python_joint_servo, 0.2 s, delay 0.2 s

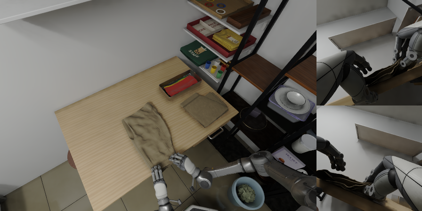R joints 24 31 -79 73 -93 -64 152, 562 -56 31, 82 37 -44, 47 0 88, 0, tips 16 39 135, 26 54 136, 7 55 136, -11 52 132. L joints 19 27 -72 68 -105 -63 157, 552 49 15, 84 -37 -39, -42 0 -91, 59, tips 12 -13 134, 25 -88 135, 6 -88 135, -12 -89 131. Torso joints 829. Base. Camera 366 203 1087, 45 -33 -83, -57 -82 2
right.servo_j([0.412, 0.542, -1.372, 1.281, -1.630, -1.112, 2.659])
right.gripper.move(0.000)
right.move_thumb(0.016, 0.039, 0.135)
right.move_index(0.026, 0.054, 0.136)
right.move_middle(0.007, 0.055, 0.136)
right.move_ring(-0.011, 0.052, 0.132)
left.servo_j([0.331, 0.472, -1.252, 1.179, -1.825, -1.097, 2.738])
left.gripper.move(0.059)
left.move_thumb(0.012, -0.013, 0.134)
left.move_index(0.025, -0.088, 0.135)
left.move_middle(0.006, -0.088, 0.135)
left.move_ring(-0.012, -0.089, 0.131)
torso.move(0.829)
base.move(0.000, 0.000, 0.000)

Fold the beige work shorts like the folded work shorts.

right.servo_j([0.393, 0.547, -1.376, 1.300, -1.639, -1.125, 2.646])
right.move_thumb(0.020, 0.072, 0.121)
right.move_index(0.020, 0.036, 0.128)
right.move_middle(0.006, 0.046, 0.131)
left.servo_j([0.339, 0.468, -1.256, 1.150, -1.846, -1.121, 2.755])
left.move_thumb(0.013, -0.013, 0.134)
left.move_middle(0.006, -0.089, 0.135)
